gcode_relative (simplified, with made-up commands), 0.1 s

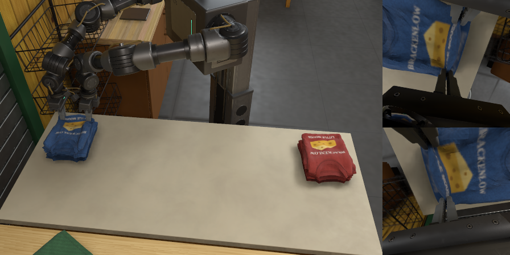R 658 -148 86, 5 -4 -100, 53 85 -1, 6. L 559 -87 86, 14 -5 -99, -53 -85 -3, 5. Base. Camera 726 1221 1205, -33 -64 -69, -89 46 0

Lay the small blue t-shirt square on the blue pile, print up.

T1 G91 G1 X-2.4 Y-3.1 Z-3.2 A-0.6 B0.4 C0.0 S4.3
T2 G91 G1 X-1.7 Y-3.0 Z-3.1 A-0.7 B0.5 C0.0 S4.4
